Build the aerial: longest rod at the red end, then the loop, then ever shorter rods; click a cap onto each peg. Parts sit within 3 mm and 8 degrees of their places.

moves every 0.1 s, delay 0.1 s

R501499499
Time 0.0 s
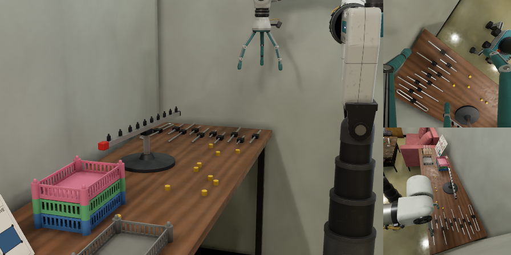C514 R572566791500600500481500402175t500404700i583548700m417548700e659485772

B504500505
B513502517
B525504534
R496499498 B536506549
B546507561
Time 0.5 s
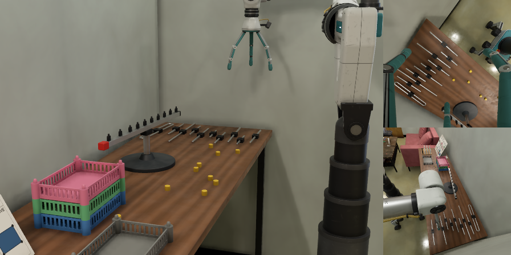C514 R550566787500600500490500401175t500404700i583548700m417548700e638485775

B552509569
B553509572
B551509569
B546508562
B538506551
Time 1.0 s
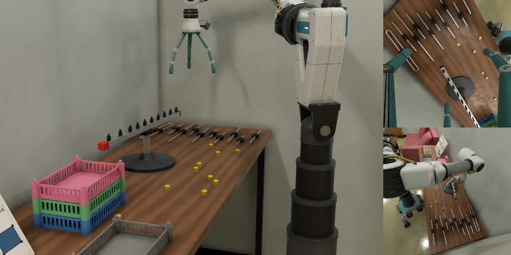C514 R489566762501600500514500401175t500404700i583548700m417548700e578485772

B526504536
B513502519
hold
hold
hold
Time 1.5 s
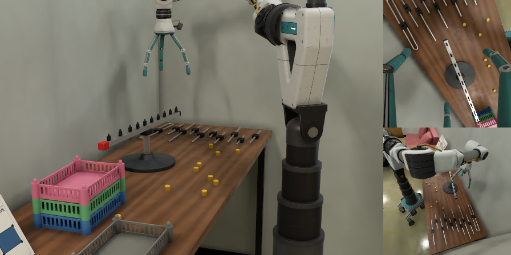C514 R474566752500600500521500402175t500404700i583548700m417548700e562485769

hold
hold
hold
hold
hold
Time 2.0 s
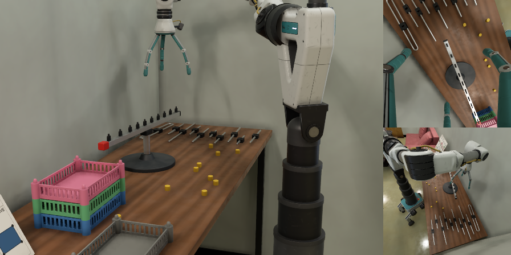C514 R474566752500600500521500402175t500404700i583548700m417548700e562485769

R501498499
Re500505500
hold
Re500508499
Re500509499
Re501511499
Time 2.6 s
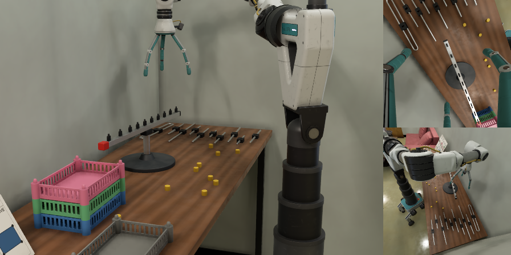C514 R474566753500600500521500402175t500404700i583548700m417548700e562487768

Re501513498
R501497499e501514498
Re501515497
Re501515497
Re500516496
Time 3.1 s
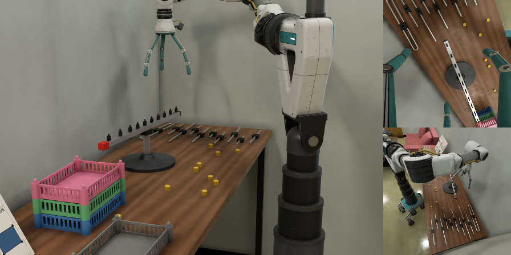C514 R474566752500600500521500402175t500404700i583548700m417548700e562491767

Re500517496
Re500518495
Re500519495
R502498499e500519495
Re500518494
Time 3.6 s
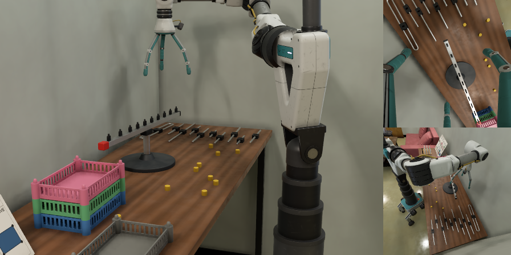C514 R474566752500600500521500402175t500404700i583548700m417548700e562497765

Re499519494
Re499519493
Re498520493
Re498520493
Re498519493
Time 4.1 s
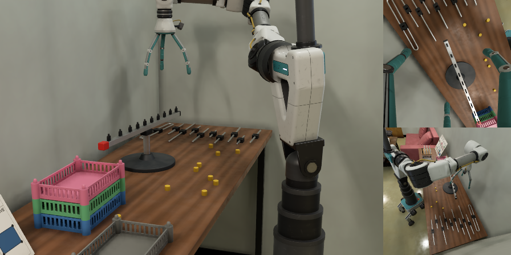C514 R474566753500600500521500402175t500404700i583548700m417548700e563504762

Re497518493
Re497518493
Re496518492
Re496519492
Re496519491
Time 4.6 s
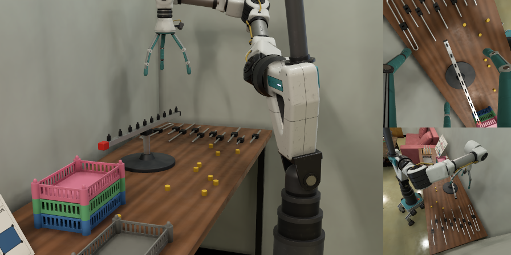C514 R474566753500600500521500402175t500404700i583548700m417548700e562510758

Re495520491
Re494520491
R502499499e494520491
Re493520491
Re493520490
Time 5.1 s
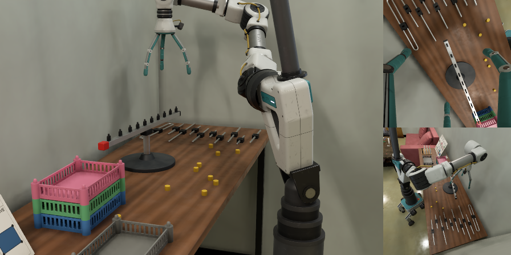C514 R474566753500600500521500402175t500404700i583548700m417548700e561517754

R501499499e492519491
Re492517492
Re493514494
Re493512495
R501500499e493510496
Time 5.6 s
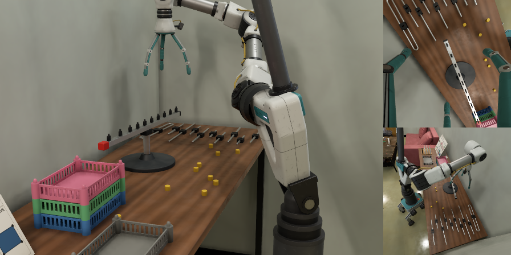C514 R474566752500600500521500402175t500404700i583548700m417548700e559523751

Re494509497
hold
hold
hold
hold
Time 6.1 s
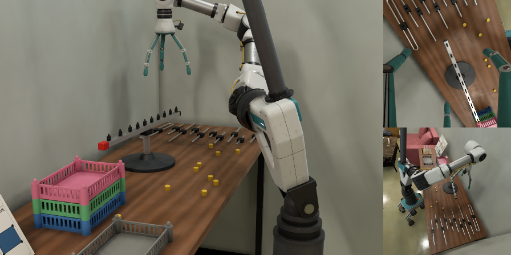C514 R474566752500600500521500402175t500404700i583548700m417548700e559525749

hold
R499497505t500505500i496498500m504498500
R496496513t500510500i491495500m509495500
R494504528t500512500i490494500m510494500
R492516541500499500500t500511500i491495500m509494500e487509505
R493527550500496500500t500511500i491495500m510495500e490511507
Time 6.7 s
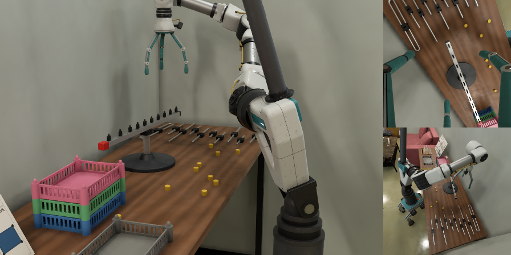C514 R472566757500600500521500402155t500416700i573542700m427542700e556526750

R496534553501492500500t500511500i491495500m510495500e492516510
R500537552501485500500t500511500i491494500m510495500e494521515
R503540550501480501500t500511500i491494500m509494500e496519513
R505542548501477500500t500511500i490495500m509494500e498520513
R508542545501476500500t500511500i490495500m510494500e499522514
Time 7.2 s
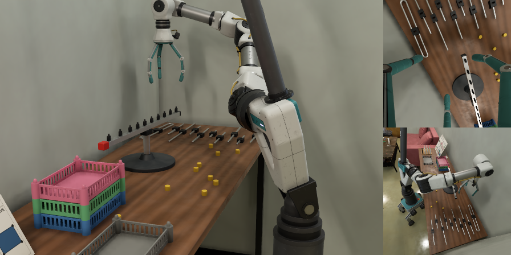C514 R471580778500600499536499407119t500435700i558533700m443533700e555532754

R511542544501476500500t500511500i490495500m510494500
R513543543501475500500t500511500i490494500m510494500
R514545541501475500500t500512500i490494500m510494500
R515545540501475500500t500512500i490494500m510494500
R517546538501475500500t500512500i490494500m510494500
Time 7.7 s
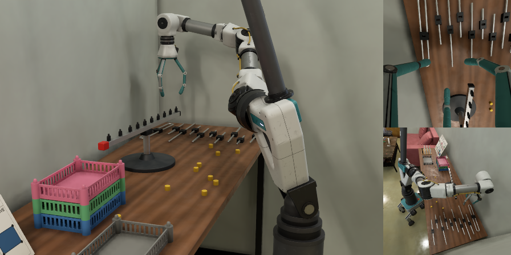C514 R475598796500600500565500424080t500455700i541524700m460523700e557542760

R519546537500475500500t500511500i490494500m511494500
R521547535500475500500t500505500i495497500m505498500
R522548534500475500500t500503500i495497500m505498500
R523550531501475500500t500504499i496498499m504497499
R522550526501476500500t500509498i490494498m511494498
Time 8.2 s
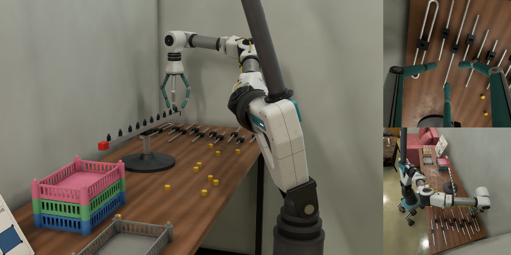C514 R483617810500600499587499450054t500467700i530517700m471517700e560551764

R518544519501482500500t500499500i499499500m500499500
R513536512501489500500t500497501m497502501
R508522506t500496501
R504511502
hold
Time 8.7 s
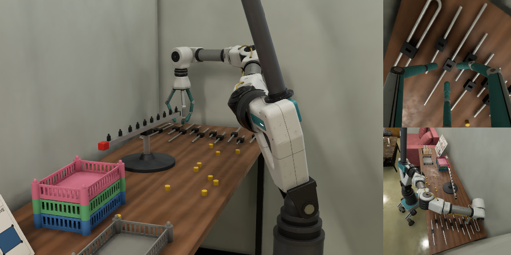C514 R488632817500600500595500468050t500468700i527516699m473516700e563556765

hold
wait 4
R502497498
hold
hold
hold
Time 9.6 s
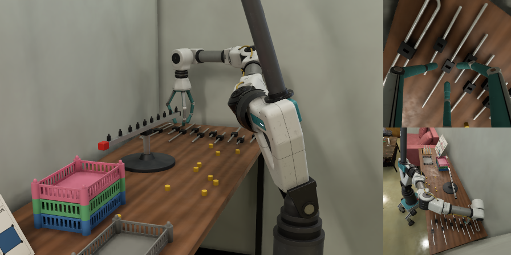C514 R488632817500600500595500468051t500468700i527516699m473516700e563556765

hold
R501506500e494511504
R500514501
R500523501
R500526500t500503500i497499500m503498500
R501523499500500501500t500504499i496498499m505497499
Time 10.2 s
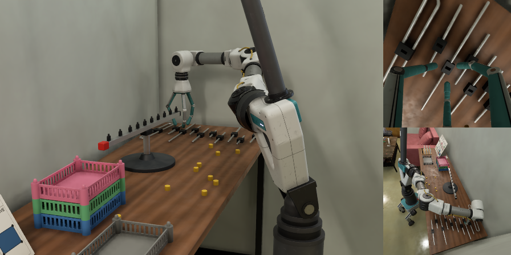C514 R488637817501600500595500468050t500468700i527516699m473516700e563559765

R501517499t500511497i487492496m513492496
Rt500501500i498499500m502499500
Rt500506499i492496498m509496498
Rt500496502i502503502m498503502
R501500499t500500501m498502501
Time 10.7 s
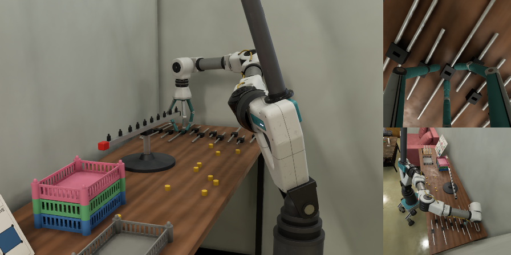C514 R488643817500600500595500468035t500477698i522511698m479511699e563560766

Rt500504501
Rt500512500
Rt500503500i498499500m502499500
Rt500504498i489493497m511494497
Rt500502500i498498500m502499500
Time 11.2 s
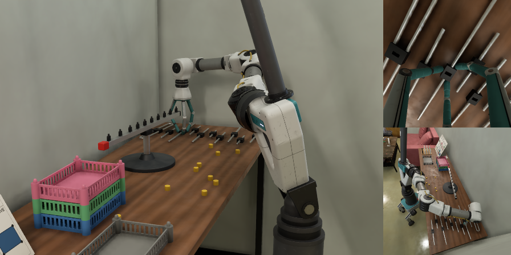C514 R488643817500600500595500468034t500482699i523513700m478513700e563560766

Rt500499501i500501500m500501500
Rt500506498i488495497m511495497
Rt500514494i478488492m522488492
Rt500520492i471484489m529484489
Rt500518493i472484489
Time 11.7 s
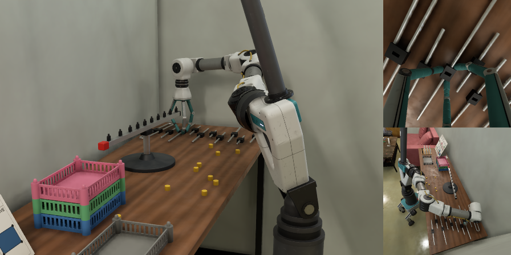C514 R488643817500600500595500468029t500486698i521511699m479511699e563560766

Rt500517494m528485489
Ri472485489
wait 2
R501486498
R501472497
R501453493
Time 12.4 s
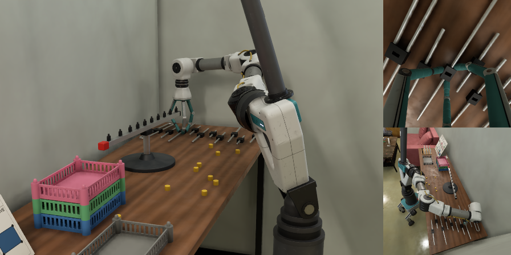C514 R488642817500600500595500468028t500486698i521511699m480511699e563559765

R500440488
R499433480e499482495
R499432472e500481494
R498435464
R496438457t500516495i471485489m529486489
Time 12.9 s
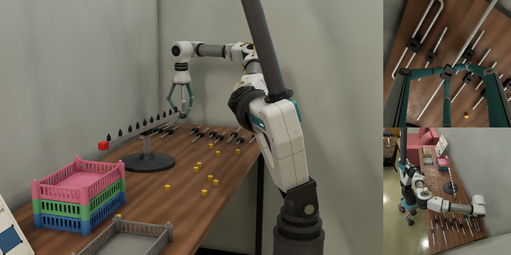C514 R488619811500600501595500468028t500486698i521511699m480511699e565551762

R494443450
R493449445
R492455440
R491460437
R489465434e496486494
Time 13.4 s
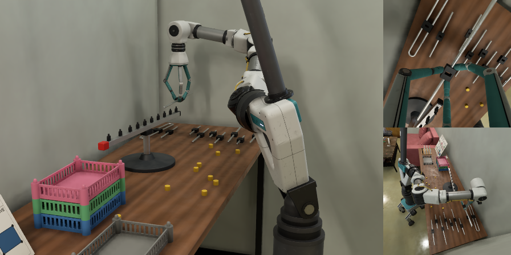C514 R484599791500600501595501468028t500486698i521511699m480511699e568541757

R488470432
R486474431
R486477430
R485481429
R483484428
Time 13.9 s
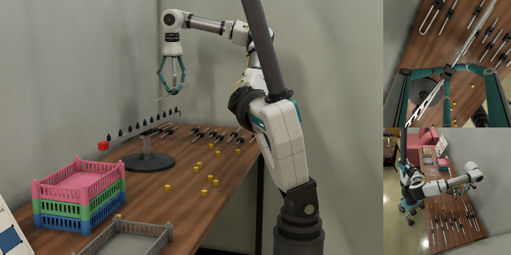C514 R479588765500600501595501468028t500486698i521511699m480511699e566534754

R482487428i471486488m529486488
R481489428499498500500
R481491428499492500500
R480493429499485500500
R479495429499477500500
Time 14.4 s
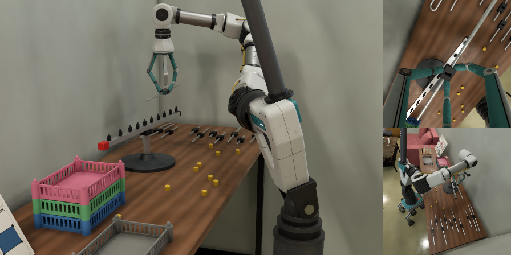C514 R471583737500600501596500472028t500486698i521511699m480511699e556527751

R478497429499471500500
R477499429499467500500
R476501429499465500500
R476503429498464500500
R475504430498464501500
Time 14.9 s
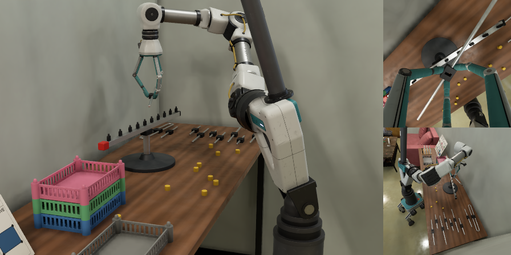C514 R461583709501600501599499512028t500486698i521511699m480511699e539521746

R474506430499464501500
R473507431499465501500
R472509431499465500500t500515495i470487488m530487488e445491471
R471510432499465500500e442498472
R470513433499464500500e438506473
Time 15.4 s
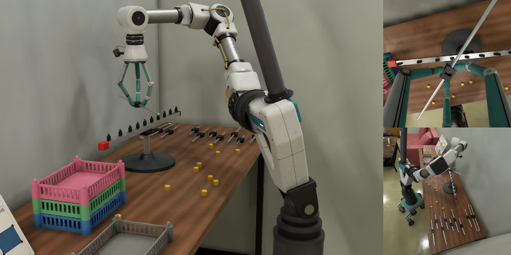C514 R448586680501600501579499561028t500486698i521511699m480511699e518515735

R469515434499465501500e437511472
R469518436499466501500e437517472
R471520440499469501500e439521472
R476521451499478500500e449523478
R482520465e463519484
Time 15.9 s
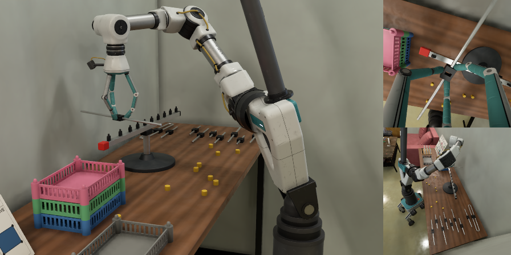C514 R437593658500600501548499588028t500486698i521511699m480511699e495520723

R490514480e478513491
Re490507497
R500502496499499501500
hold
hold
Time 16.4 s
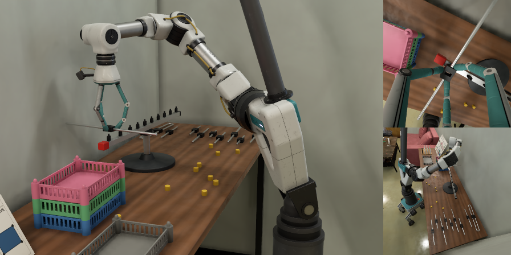C514 R433598651500600500542500591028t500486698i521511699m480511699e490523721

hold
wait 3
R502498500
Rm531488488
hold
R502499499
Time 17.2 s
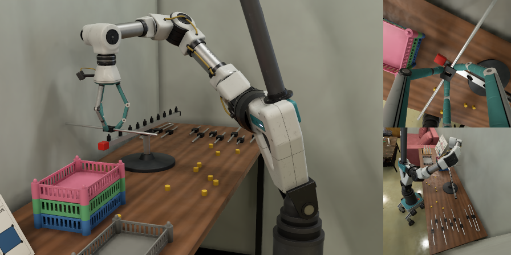C514 R433598651500600500542500591028t500486698i521511699m480511699e490523721

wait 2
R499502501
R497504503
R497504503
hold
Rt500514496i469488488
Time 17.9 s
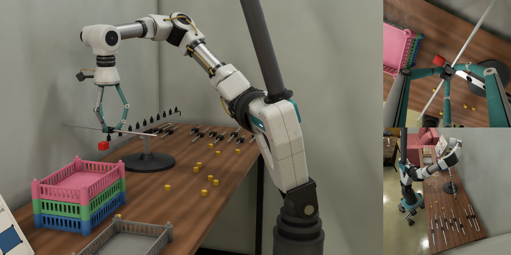C514 R432599652500600500542500591028t500486698i521511699m480511699e489524721

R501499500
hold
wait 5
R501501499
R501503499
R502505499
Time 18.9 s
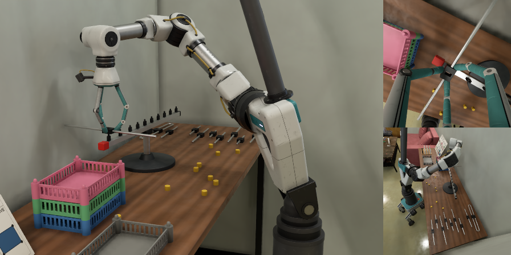C514 R432600652500600500542500591028t500486698i521512699m480511699e489524722

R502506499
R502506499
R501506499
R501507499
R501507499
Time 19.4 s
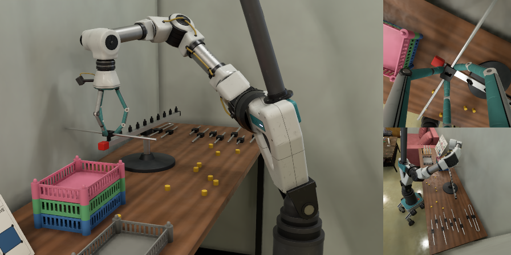C514 R432603652500600500542500591028t500486698i521512699m480511699e489525722

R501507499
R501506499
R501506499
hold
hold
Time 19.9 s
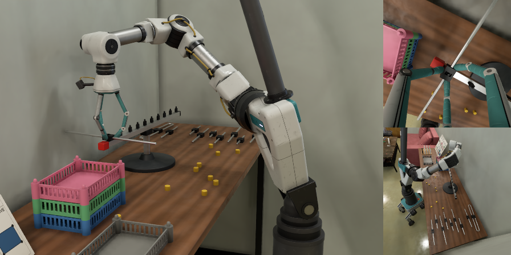C514 R432606652500600500542500591028t500486698i521512699m480511699e488525722

hold
R502500499t500510497i475490491m526490491
Rt500504499i490496497m510496497
Rt500499500i501500500m499500500
Rt500499500i501500500m499500500
R501500500t500498500i501501500m499501500
Rt500497500i501501500m498501500
Rt500493500i503502500m496502500
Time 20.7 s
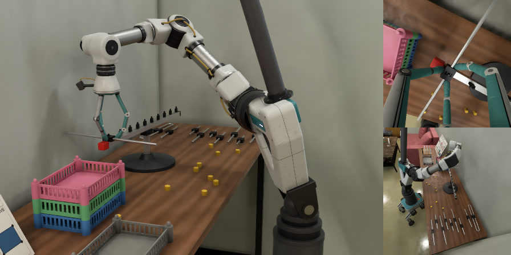C514 R432606652500600500542500591033t500484698i523513699m478513699e488525722

Rt500488501i504502500m496503500
Rt500487502i502501500m498501500
Rt500488502i499500500m501500500
Rt500491502i497499500m502499500
R501498499
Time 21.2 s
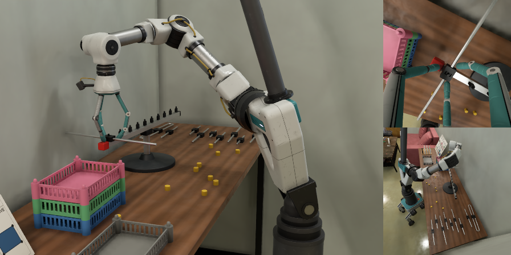C514 R432606652500600500542500591046t500471699i526515699m475515699e488525722

R501495499i499499500
R501490499
R501483500t500494500i504502500m497502500
R505474507500501500500t500494499i508505500m492505500
R509468518500503500500t500497499
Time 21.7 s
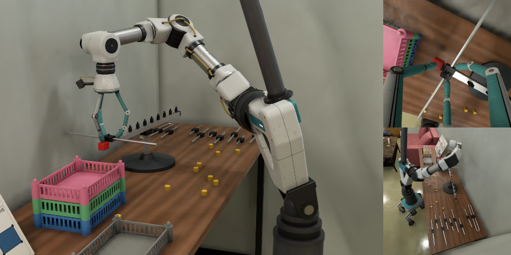C514 R432603652500600500542500591052t500463700i526515699m474515699e489524722

R514468532500509500500
R518473544500516500500t500501500
R520480551501521500500
R521485554501524500500e530514539
R521489556501525499500
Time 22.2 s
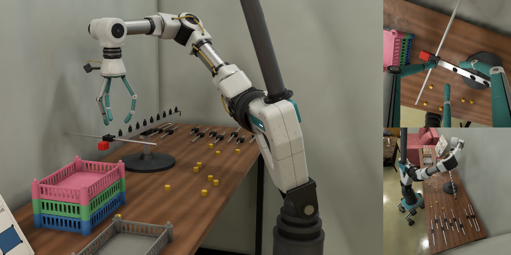C514 R438593667499600500556501583062t500462699i532519699m468519699e501525734

R520492557500526499500
R519494558500526499500
R518496557501526500500
R518497558501526500500
R517498557501526500500
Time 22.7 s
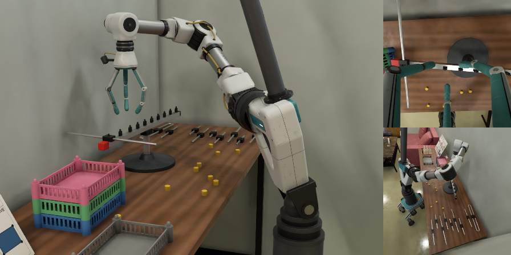C514 R445590689500600499581501558062t500462699i532519699m468519699e513534749

R516499558501526499500
R515501558501525499500e529524524
R514502558501525499500e535513518
R514502558501525500500e541502512
R514502558501526500500e544492506
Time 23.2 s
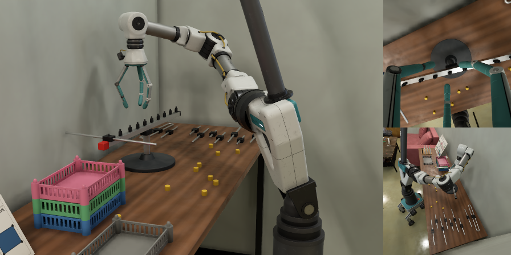C514 R451591713500600499596500527062t500462699i532519699m468519699e526542758

R514503559501526500500e542490503
R513505559501526500500e538489501
R513506560501526500500e534489499
R511507560501526500500e528494500
R511507560501526500500e522499501
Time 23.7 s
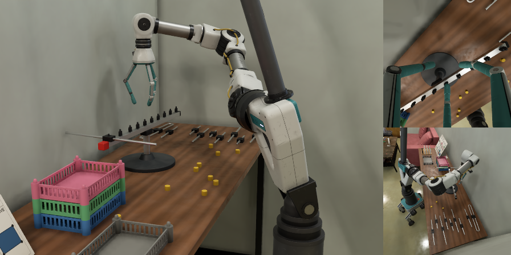C514 R456593736500600499600500492062t500462699i532519699m468519699e542538758

R510508560501525500500
R509509561501524500500
R509511564501518500500
R509513567501511500500
R509515570
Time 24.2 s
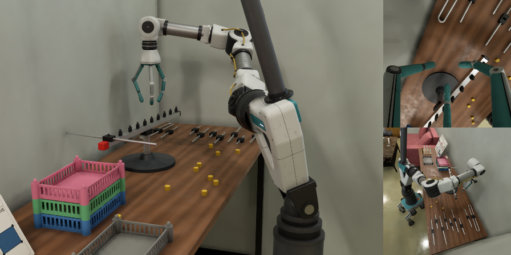C514 R459597763500600499592500460062t500462699i532519699m468519699e549540760

R508517571
R507520571
R505522570
R504525570
R503528568
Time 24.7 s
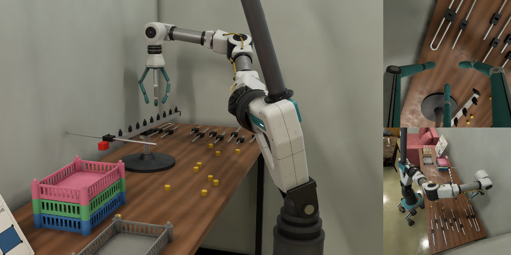C514 R461605789500600499591500459062t500462699i532519699m468519699e546546762

R503533566
R502537563
R501544556
R500549548
R501547534
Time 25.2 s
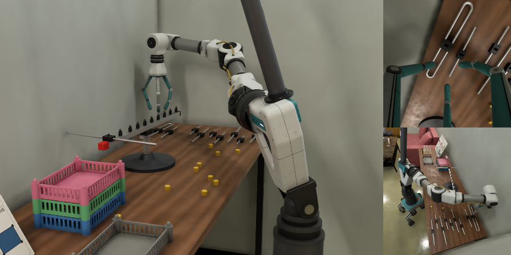C514 R462619814500600499591500459062t500462699i532519699m468519699e537556765

R501540521
R501526509
hold
hold
hold
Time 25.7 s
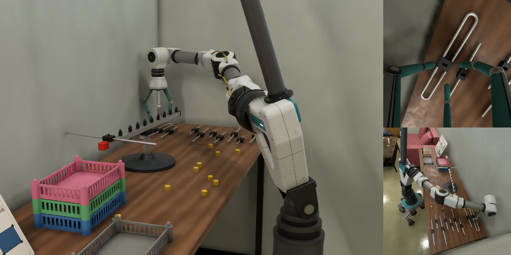C514 R461632822500600500591500459062t500462699i532519699m468519699e534562766

hold
R503506499
R503514499
R503523500500499500500
R502526499t500502500i498498500m502499500
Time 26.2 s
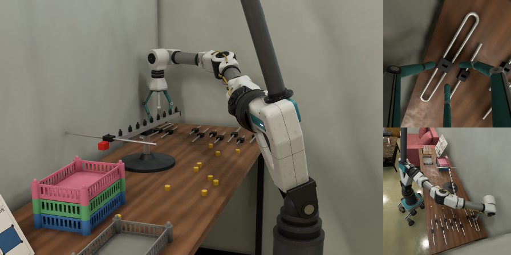C514 R462635822500600500591500459062t500462699i532519699m468519699e535563767

R502523499t500504500i497498500m504498500
R502517498t500502500m502498500
R502509498t500509499i489493498m511493498
Rt500502500i497498500m503498500
Rt500509499i490494498m510494498
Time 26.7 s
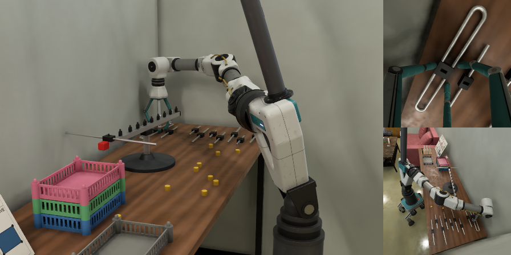C514 R462643822500600500592500460047t500468699i525515699m475515698e535564767

Rt500499500i500500501m500500501
Rt500507498i492495498m508495498
Rt500515496i483489495m517489495
Rt500521495i477485492m523485492
Rt500519495i480486493m519487493
